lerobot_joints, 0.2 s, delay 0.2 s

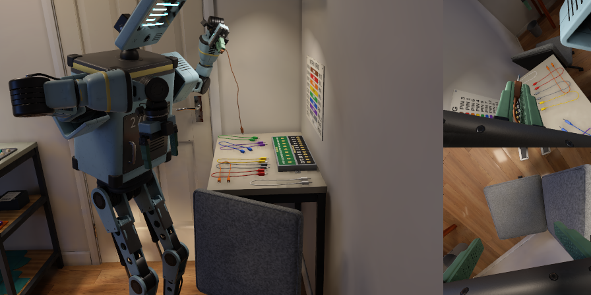R joints 131 58 -111 122 -75 85 -119, 377 -264 247, 0 0 -100, 1 100 0, 110. L joints -31 66 113 115 143 -103 103, 166 443 493, 54 -67 -50, -66 3 -75, 11. Torso joints 500. Base. Camera 1125 -1091 637, -51 80 -32, 85 52 -6
{"right_j1.pos": 131.2, "right_j2.pos": 57.6, "right_j3.pos": -111.1, "right_j4.pos": 121.9, "right_j5.pos": -75.0, "right_j6.pos": 85.4, "right_j7.pos": -118.7, "right_grip.pos": 100, "left_j1.pos": -31.2, "left_j2.pos": 66.4, "left_j3.pos": 112.6, "left_j4.pos": 114.8, "left_j5.pos": 143.3, "left_j6.pos": -102.7, "left_j7.pos": 103.4, "left_grip.pos": 10, "t1.pos": 499.6, "forward.pos": 0.0, "left.pos": 0.0, "turn_left.pos": 0.0}

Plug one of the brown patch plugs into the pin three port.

{"right_j1.pos": 131.2, "right_j2.pos": 57.6, "right_j3.pos": -111.0, "right_j4.pos": 121.9, "right_j5.pos": -75.0, "right_j6.pos": 85.4, "right_j7.pos": -118.7, "right_grip.pos": 100, "left_j1.pos": -31.1, "left_j2.pos": 66.3, "left_j3.pos": 112.5, "left_j4.pos": 114.8, "left_j5.pos": 143.3, "left_j6.pos": -102.7, "left_j7.pos": 103.3, "left_grip.pos": 0, "t1.pos": 499.6, "forward.pos": 0.2, "left.pos": 0.1, "turn_left.pos": 0.0}
